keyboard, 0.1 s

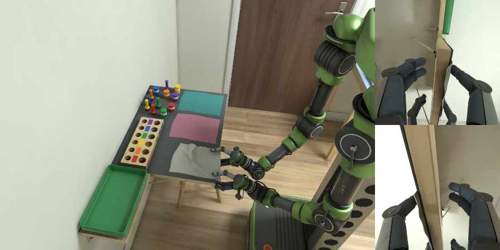R 128 1069 905, -98 0 20, 0 100 0, 46, tips 0 -33 146, 12 30 147, -12 30 147. L 129 1067 761, -98 0 19, 0 -100 0, 44, tips 0 31 146, 12 -31 146, -12 -30 146. Base. Camera 1045, 0 69 72, 100 0 0

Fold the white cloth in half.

R> d1 x2 L> x15
